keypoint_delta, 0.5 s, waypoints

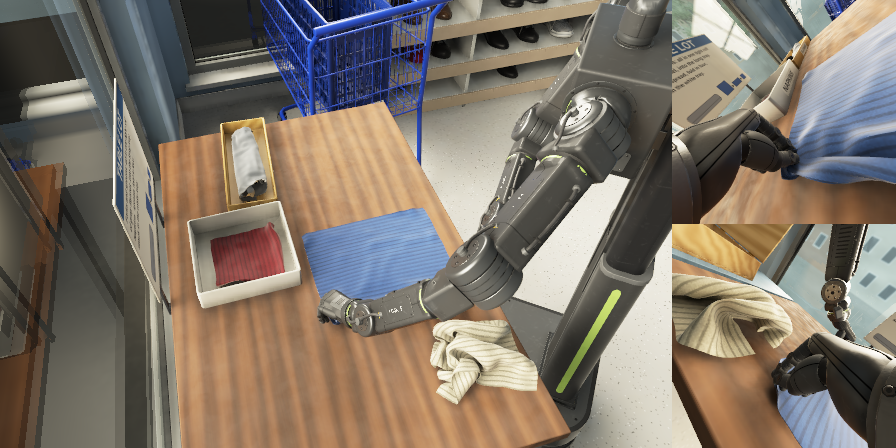R 269 1088 748, -11 96 -27, -75 -26 -61, 0, tips 14 39 103, 19 43 106, 3 36 104, -10 38 103, -23 40 92. L -40 1087 713, -18 97 19, 68 26 -69, 0, tips 17 -32 106, 19 -44 106, 4 -37 104, -11 -38 102, -24 -40 92. Base. Camera 1906, -2 74 68, 100 3 0

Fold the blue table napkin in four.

R497475510498500504498500505t501517491i497483493m501496497r500501500l500500500 L501474502492498504492497503t499475489i497516493m500504498r500500500l500500500 B500500500
